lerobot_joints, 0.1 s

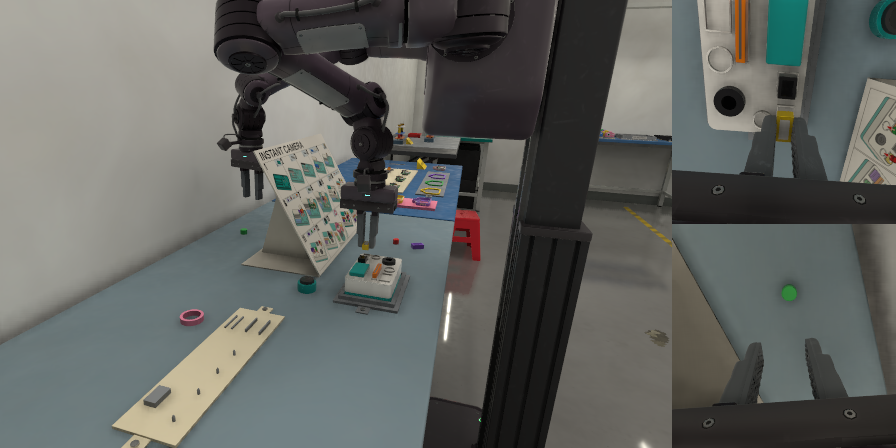R joints 94 14 -125 59 -62 21 -115, 605 -156 111, 0 0 -100, 96 -28 0, 35. L joints 85 12 -117 126 -69 -20 111, 234 33 86, 0 0 -100, 100 0 0, 13. Torso joints 750. Base. Camera 57 851 391, 28 -91 -31, -95 -30 3
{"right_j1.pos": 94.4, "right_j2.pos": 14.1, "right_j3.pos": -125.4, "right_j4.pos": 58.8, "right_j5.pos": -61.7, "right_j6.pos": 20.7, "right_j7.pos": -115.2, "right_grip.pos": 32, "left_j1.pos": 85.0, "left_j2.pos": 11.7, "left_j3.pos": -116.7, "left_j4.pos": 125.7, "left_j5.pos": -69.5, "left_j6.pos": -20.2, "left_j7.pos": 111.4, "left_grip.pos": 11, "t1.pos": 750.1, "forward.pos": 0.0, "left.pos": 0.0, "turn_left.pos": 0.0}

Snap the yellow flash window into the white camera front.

{"right_j1.pos": 94.4, "right_j2.pos": 14.1, "right_j3.pos": -125.4, "right_j4.pos": 58.8, "right_j5.pos": -61.7, "right_j6.pos": 20.7, "right_j7.pos": -115.2, "right_grip.pos": 32, "left_j1.pos": 84.7, "left_j2.pos": 11.6, "left_j3.pos": -117.0, "left_j4.pos": 125.1, "left_j5.pos": -69.2, "left_j6.pos": -20.5, "left_j7.pos": 110.9, "left_grip.pos": 0, "t1.pos": 750.1, "forward.pos": 0.0, "left.pos": -0.1, "turn_left.pos": 0.0}
